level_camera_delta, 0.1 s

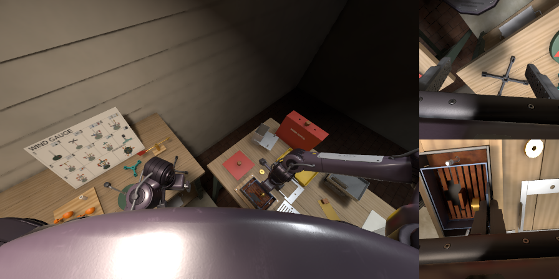R 290 757 198, 0 100 -1, 78 0 63, 3. L -146 609 148, 0 100 0, -100 0 1, 110. Base. Camera 843, 0 84 54, 100 0 0

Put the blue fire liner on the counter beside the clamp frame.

R500486500500500500498 L500500500500500500500 B500500500
